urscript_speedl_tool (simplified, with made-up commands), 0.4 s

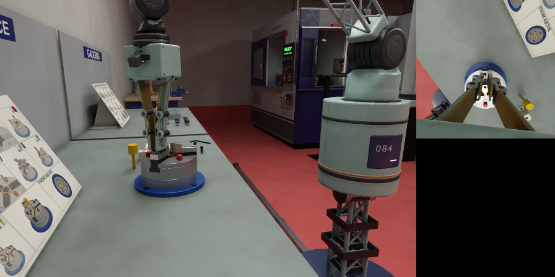R -137 168 721, 0 100 0, -87 0 49, 12. Camera 307, 0 22 98, 100 1 0

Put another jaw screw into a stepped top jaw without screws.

speedl(in_tool([0.002, 0.005, -0.002, 0.00, 0.01, 0.38]), a=5)
rq_move(216)
